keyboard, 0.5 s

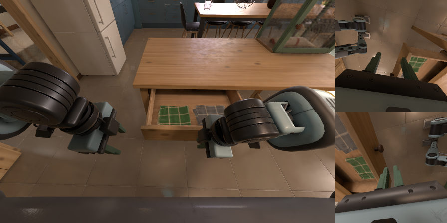R 117 381 156, -17 97 20, -2 19 -98, 14. L -148 319 139, 17 98 9, 3 -9 100, 55. Base. Head 0 52. Camera 1192, 0 79 62, 100 0 0

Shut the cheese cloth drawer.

R> a15 f55 w30 i11 x14
